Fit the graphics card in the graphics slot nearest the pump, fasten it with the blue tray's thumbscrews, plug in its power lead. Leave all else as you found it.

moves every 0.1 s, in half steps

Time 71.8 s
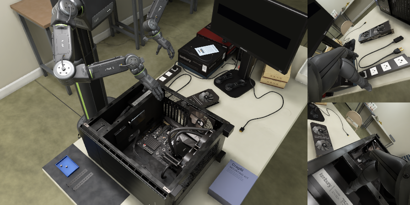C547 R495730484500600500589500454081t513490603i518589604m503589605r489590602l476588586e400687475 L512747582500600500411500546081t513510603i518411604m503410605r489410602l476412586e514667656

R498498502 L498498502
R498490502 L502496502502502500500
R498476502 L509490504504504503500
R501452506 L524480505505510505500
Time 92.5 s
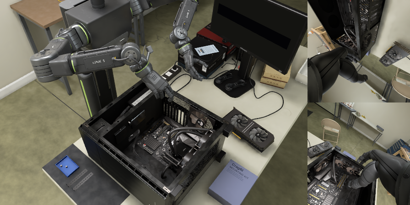C547 R505675428515597517575500434060t513503605i520575606m505575606r492534555l483533550e405642432 L554701489589537475543448574047t513487605i517429605m503427605r489413602l476415587e544641581

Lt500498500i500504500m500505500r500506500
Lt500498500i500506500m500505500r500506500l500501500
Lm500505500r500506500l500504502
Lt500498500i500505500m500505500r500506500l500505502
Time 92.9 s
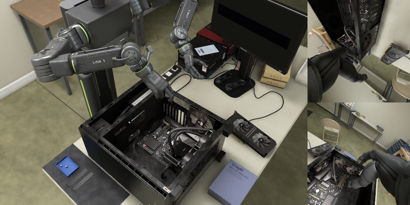C547 R505675428515597517575500434060t513503605i520575606m505575606r492534555l483533550e405642432 L554701489589537474543448574039t513486605i517435605m504433605r489420602l477420590e544641582

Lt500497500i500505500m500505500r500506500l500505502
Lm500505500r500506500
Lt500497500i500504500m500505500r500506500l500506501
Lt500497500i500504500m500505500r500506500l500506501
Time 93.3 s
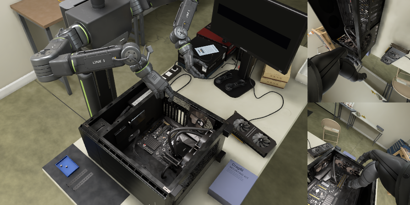C547 R505675428515597517575500434060t513503605i520575606m505575606r492534555l483533550e405642432 L554701489589537474543449574030t513483605i517440605m504439605r489428602l477427592e544641582

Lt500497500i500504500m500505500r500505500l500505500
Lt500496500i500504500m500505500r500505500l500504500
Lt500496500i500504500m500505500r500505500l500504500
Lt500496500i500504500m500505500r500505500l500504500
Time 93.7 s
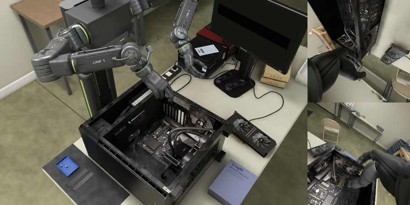C547 R505675428515597517575500434060t513503605i520575606m505575606r492534555l483533550e405642432 L554701489589537474543449574020t513478605i517445605m504446605r489434602l477433592e544641582

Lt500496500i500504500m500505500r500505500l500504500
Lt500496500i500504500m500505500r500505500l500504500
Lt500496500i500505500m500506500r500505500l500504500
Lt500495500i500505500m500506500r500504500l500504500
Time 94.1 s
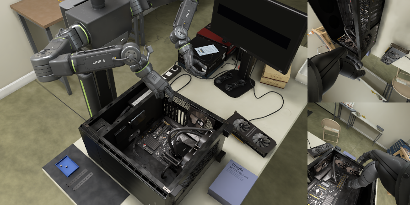C547 R505675428515597517575500434060t513503605i520575606m505575606r492534555l483533550e405642432 L554701489589537474543449574009t513473605i517451605m504452606r489441602l477438592e544641582

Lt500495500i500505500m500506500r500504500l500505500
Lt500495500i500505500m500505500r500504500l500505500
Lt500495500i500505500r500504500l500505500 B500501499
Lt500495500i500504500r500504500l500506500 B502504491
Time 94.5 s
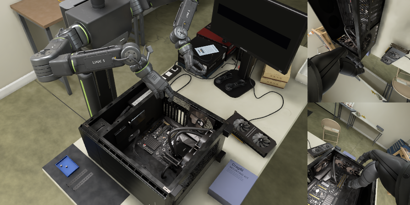C547 R505675428515597517575500434060t513503605i520575606m505575606r492534555l483533550e405642432 L554701489589537474543448574000t513467605i517456606m504458606r489446602l476444592e544641582

Lt500495499m500501499r500505500l500507500 B504509479
Lt501485494i499509497m500504498r500510500l500510500 B506514465
Lt502478490i499513495m500506497r500510500l501508500 B509520453
Lt503477489i499514494m500506497 B511524443
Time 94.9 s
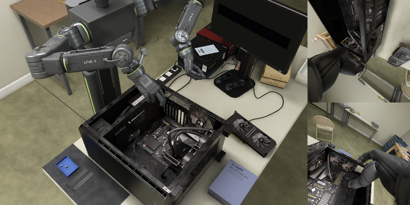C547 R497675422517597515567500426060t513503605i520575606m505575606r492534555l483533550e399642437 L552701477586537464551448569000t512462603i519458605m503460605r489456602l477455592e551641573

Lt502489496i499508497m500502499 B513528434
Lt501500500i499501500m501499500 B515530427
Lt501502500m501499500 B516532423
Li500501500 B516532422
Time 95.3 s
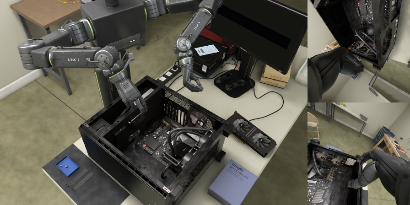C547 R480675415520597511550500413060t513503605i520575606m505575606r492534555l483533550e388642449 L546701457576537447565449556000t512465604i518458606m503459605r489458602l477456592e565641551

Lt500498499i500502500 B516532422
Lt500497499m500501500 B515531425
B514529431
B512525440
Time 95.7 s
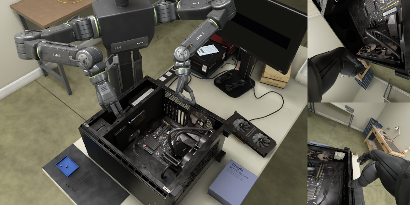C547 R463675411522597507530500405060t513503605i520575606m505575606r492534555l483533550e379642464 L535701438563537432575449541000t512465604i518458605m503459605r489458602l477456592e574641526

B510521450
B507516461
B505511474
B502505487
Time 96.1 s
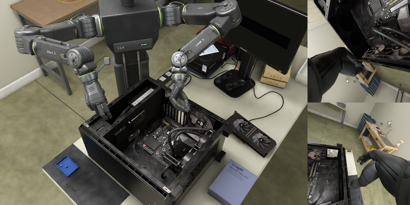C547 R454675410522597504521500402060t513503605i520575606m505575606r492534555l483533550e376642473 L529701430556537426579449534000t512465604i518458605m503459605r489458602l477456592e576641511

hold
hold
hold
hold
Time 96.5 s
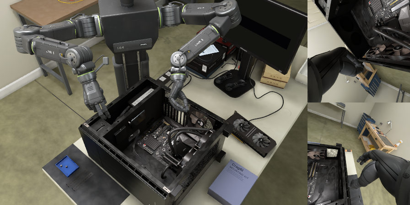C547 R453675410522597504520500402060t513503605i520575606m505575606r492534555l483533550e376642474 L528701430556537426579448533000t512465604i518458605m503459605r489458602l477456592e576641510

hold
L515498499502496500500t500501500i501497501m500497501r500497501l498498500
L532494494504490503500t498522503i502474503m499474503r498475504l494478501
L564490488509480504500t499549497i503451498m498446497r497447496l495454492e517506518
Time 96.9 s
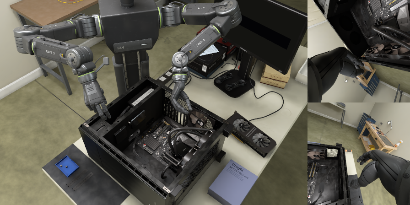C547 R453675410522597504520500402060t513503605i520575606m505575606r492534555l483533550e376642474 L531701429558539428578449535021t511477606i520444608m503443608r488442606l472442594e577641511

L593488484513472507500t500560487i500443488m500442487r499445488l499449481e524512525
L617488485518468512500t501542485i499457483r502464487l503466480
L631488488521464516500t504521488i497480488r503485492l502486489
L637488497522464521500t503507495i498490493m501494496r502492495l502494494e533518541
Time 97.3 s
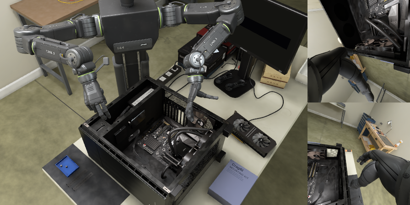C547 R453675410522597504520500402060t513503605i520575606m505575606r492534555l483533550e376642474 L550699427566550444575449543081t513528593i518396596m503394595r489395593l474398574e581642516

L640490506522466523500t501503497i499495495e534528542
L637498517523470527500t500501499i500496496e534530544
L636508525522472531500i500496495m500499499e530528543
L632518535522474533500t499499499
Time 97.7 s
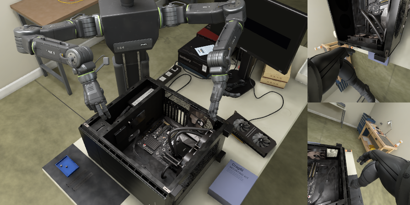C547 R453675410522597504520500402060t513503605i520575606m505575606r492534555l483533550e376642474 L573700430565566463574455550081t514530591i518392593m504392593r490391590l475396572e587647524

L628526542520474535500i500498497
L627532550517476538500t499500500i500501500
L625534556514478540500
L622534561510480541500
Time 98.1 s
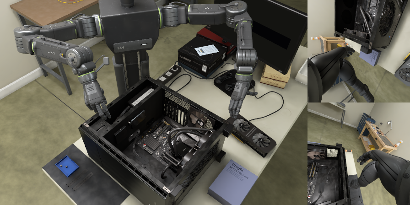C547 R453675410522597504520500402060t513503605i520575606m505575606r492534555l483533550e376642474 L593706438553582478576466556081t512529591i518392592m503392593r490391590l475396572e591653531

L615536566506480540500e518536540
L601550565506484540500e512532531
L585566564506486540500
L567588562509492538500
